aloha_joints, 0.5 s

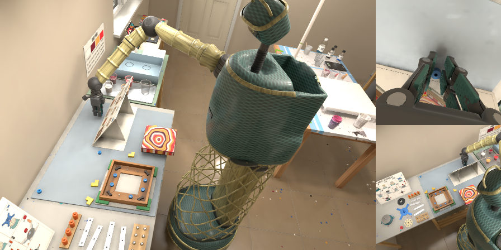R joints 100 46 36 83 108 46 -139, 773 -461 846, -1 1 -100, -26 -96 0, 18. Torso joints 820. Base. Camera 626 905 2067, -25 -69 -68, -97 19 16
[1.752, 0.810, 0.627, 1.447, 1.882, 0.801, -2.431, 0.16, 0.820, 0.000, 0.000, 0.000]

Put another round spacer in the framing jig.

[1.773, 0.714, 0.666, 1.461, 1.884, 0.841, -2.463, 0.00, 0.820, 0.000, 0.000, 0.000]
